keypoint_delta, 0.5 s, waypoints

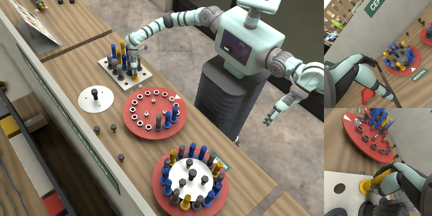R -113 1216 1166, 0 100 0, -1 0 -100, 18, tips 13 26 104, 20 57 105, 5 56 105. L 472 831 592, 0 100 0, 78 0 63, 81, tips 13 10 103, 18 -89 104, 3 -90 105. Base. Camera 1291, 4 80 59, 100 -4 0

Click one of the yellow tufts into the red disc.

R502426494499500484499500516t501517494i498490497m500491497 L499500500 B500500500
